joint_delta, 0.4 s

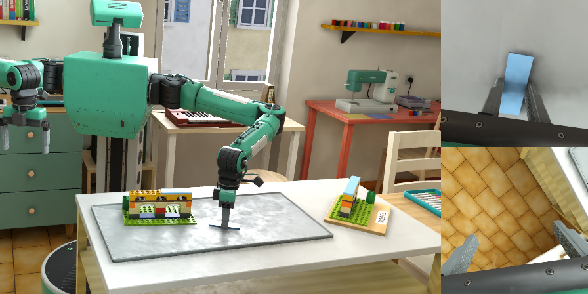R joints 102 25 -91 86 -79 94 -119, 633 -87 1000, 0 1 -100, 0 100 1, 110. L joints 73 73 -82 94 84 -82 -70, 552 517 801, 0 0 -100, 100 -1 0, 31. Torso joints 540. Base. Camera 2073 570 1514, -95 -6 -29, -9 99 9

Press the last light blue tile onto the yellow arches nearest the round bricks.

L545499537531515421558469 B500500500
